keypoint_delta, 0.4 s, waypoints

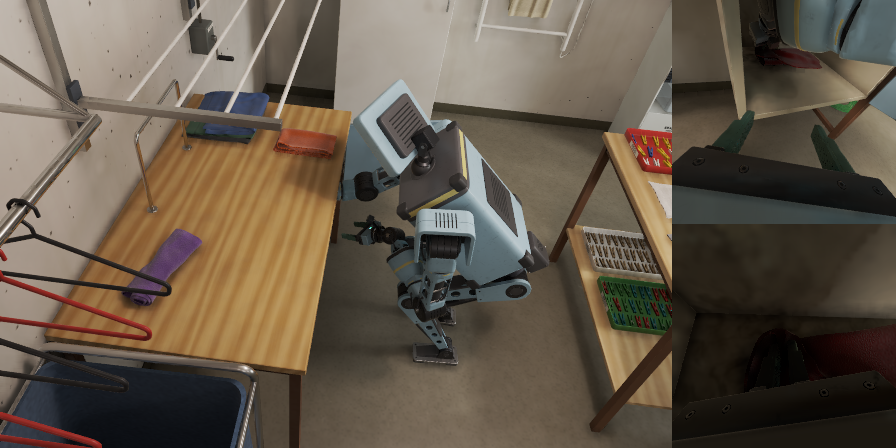R -240 1551 1708, -67 71 20, -1 -28 96, 12. L 152 1508 1563, -76 39 52, 57 2 82, 80. Base. Camera 1994, 4 69 73, 100 -6 0

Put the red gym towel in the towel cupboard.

R500503498500502492500494514 L500500500 B500500500
